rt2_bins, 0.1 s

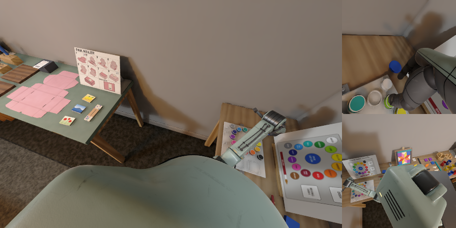R 683 -294 64, 1 0 -100, 69 -72 1, 27, tips 20 24 149, 19 88 150, 8 53 82, -13 50 73. Base. Camera 93 37 765, 49 29 -82, 51 -86 0

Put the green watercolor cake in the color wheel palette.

0 109 124 131 128 127 135 194 128 128 128 128 128 128 128 128 130 128 128 129 128 128 128
